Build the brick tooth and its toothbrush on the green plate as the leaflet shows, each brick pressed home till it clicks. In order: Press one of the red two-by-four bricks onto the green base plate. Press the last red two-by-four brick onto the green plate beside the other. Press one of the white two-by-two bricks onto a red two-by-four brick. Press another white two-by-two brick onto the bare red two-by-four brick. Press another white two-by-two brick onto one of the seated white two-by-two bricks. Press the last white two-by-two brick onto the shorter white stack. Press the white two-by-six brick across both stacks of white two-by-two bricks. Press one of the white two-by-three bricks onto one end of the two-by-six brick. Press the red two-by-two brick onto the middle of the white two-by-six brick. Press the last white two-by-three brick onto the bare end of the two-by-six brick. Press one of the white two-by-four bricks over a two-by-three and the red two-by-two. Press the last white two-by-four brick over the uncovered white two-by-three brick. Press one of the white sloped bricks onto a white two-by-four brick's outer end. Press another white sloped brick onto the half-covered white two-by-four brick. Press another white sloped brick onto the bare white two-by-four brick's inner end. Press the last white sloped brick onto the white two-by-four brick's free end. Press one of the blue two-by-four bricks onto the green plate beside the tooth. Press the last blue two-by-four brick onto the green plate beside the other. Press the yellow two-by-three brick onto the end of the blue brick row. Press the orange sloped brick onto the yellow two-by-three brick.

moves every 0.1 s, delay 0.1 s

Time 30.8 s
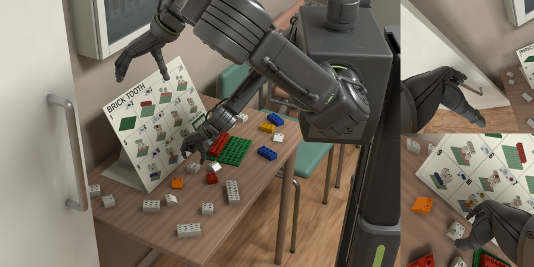C534 R498757599500600500414500550032t512508604i513570605m506537563r492534555l482533550e567675632 L472638516500600500600500490080t513510603i518411604m503410605r489410602l476412586e516579441

hold
hold
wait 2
R502506499t500505500i499495500
R503512498500499500500
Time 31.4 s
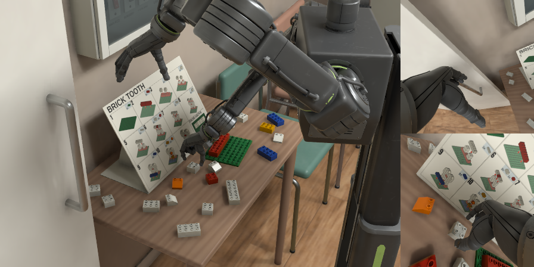C534 R498757599500600500413500550031t512509604i513569605m506537563r492534555l482533550e567675632 L472638516500600500600500490080t513510603i518411604m503410605r489410602l476412586e516579441

R503515497t500505500i500495500
R503515498t500504500i500495500
R502510499t500504500i500495500
Rt500504500
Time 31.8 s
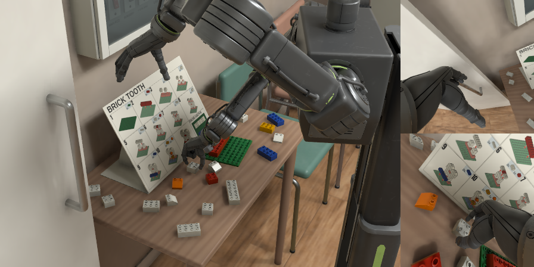C534 R498762598500600500413500549023t513514604i512563605m506537563r492534555l482533550e567678630 L472638516500600500600500490080t513510603i518411604m503410605r489410602l476412586e516579441

Rt501504500i501496500
Rt501514497i502486497m500500498r500501498l500500498
Rt500502500i500498500m499500500r499500500l500499500
Rt500507499i501493499m500500498r500500499l500500499
